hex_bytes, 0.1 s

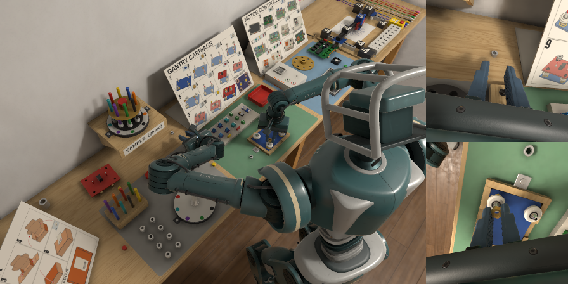R 226 1033 836, 0 100 0, -97 1 22, 13. L -118 1032 853, -60 44 67, 75 1 66, 23. Base. Camera 1946, 0 78 62, 100 0 0

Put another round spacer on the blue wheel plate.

7FC80A821800800800FF98158098948627857C8C98800800800
